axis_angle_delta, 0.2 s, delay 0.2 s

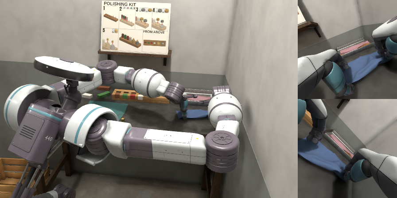R 825 -483 847, 30 -8 -95, 87 44 24, 0, tips 22 54 154, 31 71 156, 6 59 154. L 737 -323 840, 26 -12 -96, -88 -45 -18, 57, tips 21 -19 153, 30 -97 154, 6 -97 155. Base. Camera -586 -866 1582, 78 46 -43, 52 -85 3

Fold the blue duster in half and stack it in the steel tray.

right gripper: 0.1; thumb: 0.0 1.2 -0.4; index: -0.1 -1.2 -0.4; middle: 0.0 -0.3 -0.1
left position: -0.1 0.0 0.6; rotation: -0.35 0.91 -0.20 2.6; gripper: 5.8; thumb: 0.0 0.0 0.0; index: 0.0 -0.1 0.0; middle: 0.0 0.0 0.0
